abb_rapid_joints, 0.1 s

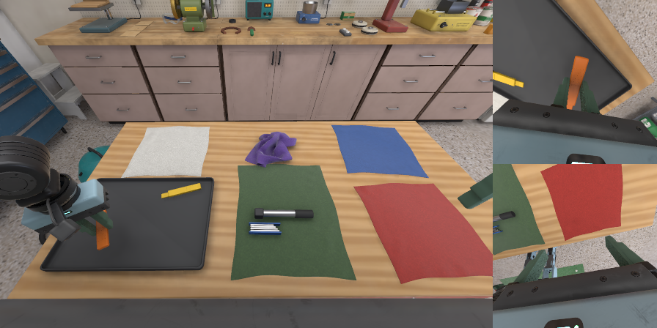R joints -3 93 48 128 107 -107 42, 322 -410 1098, 0 -1 -100, 0 -100 1, 110. L joints 96 77 -80 134 84 -88 -95, 347 331 940, 0 0 -100, -49 87 0, 21. Torso joints 446. Base. Head 0 49. Camera 169 0 1357, 66 0 -75, 0 -100 0
T_ROB_R: MoveAbsJ [-2.5,93.2,47.9,127.7,106.7,-106.6,41.9], vmax, fine, tool0;
T_ROB_R: g_MoveTo 110.0;
T_ROB_L: MoveAbsJ [96.4,77.3,-80.2,133.6,83.9,-88.2,-94.6], vmax, fine, tool0;
T_ROB_L: g_MoveTo 21.0;
Set_torso [446.0];
Set_base [0.0,0.0,0.0];
Set_head [-0.1,48.7];

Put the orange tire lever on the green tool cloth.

T_ROB_R: MoveAbsJ [-2.6,93.1,47.8,127.7,106.6,-106.6,41.9], vmax, fine, tool0;
T_ROB_L: MoveAbsJ [98.3,68.4,-81.6,134.9,83.5,-90.0,-76.9], vmax, fine, tool0;
T_ROB_L: g_MoveTo 0.3;
Set_base [0.0,-0.1,0.0];
